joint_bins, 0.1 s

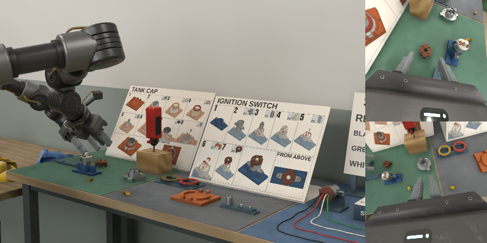R joints 102 19 -112 117 -63 -45 -9, 597 -101 150, 73 15 -67, 20 -98 0, 16. L joints 86 29 -124 53 -7 43 -103, 727 209 58, 24 -73 -64, -95 -31 0, 62. Torso joints 758. Base. Camera -319 -1572 491, 63 76 -16, 77 -64 1

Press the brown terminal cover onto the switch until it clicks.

128 143 129 135 131 129 117 38 128 128 128 128 128 128 128 145 128 128 128 128
